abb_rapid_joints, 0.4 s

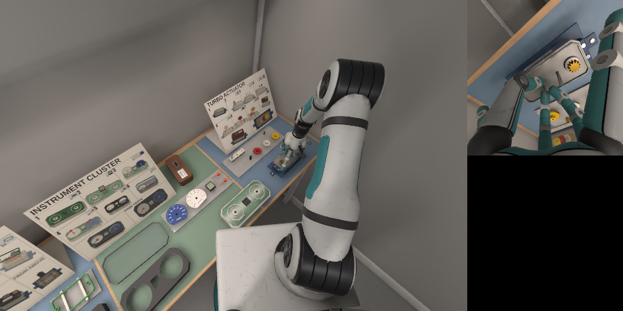R joints 18 49 100 3 30 -59, 578 -158 922, 2 2 -100, 78 62 3, 14, tips 0 -15 146, 113 -37 130, 9 12 146, -9 12 147, -112 -36 130. Torso joints 829. Camera 14 179 1763, 56 -5 -83, -9 -100 0
MoveAbsJ [17.8,48.8,99.8,3.2,30.4,-59.0], vmax, fine, tool0;
g_MoveTo 14.1;
Set_thumb [0.0,-15.4,146.5];
Set_index [112.5,-36.6,129.5];
Set_middle [8.7,11.8,146.2];
Set_ring [-8.9,12.1,147.0];
Set_little [-112.3,-36.2,129.7];
Set_torso [828.7];

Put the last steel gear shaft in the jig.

MoveAbsJ [17.8,45.7,100.9,3.0,32.4,-58.9], vmax, fine, tool0;
g_MoveTo 13.9;
Set_thumb [0.0,-15.3,146.5];
Set_index [113.1,-36.9,128.8];
Set_middle [8.7,12.0,146.2];
Set_ring [-8.8,12.0,147.0];
Set_little [-112.6,-36.2,129.5];
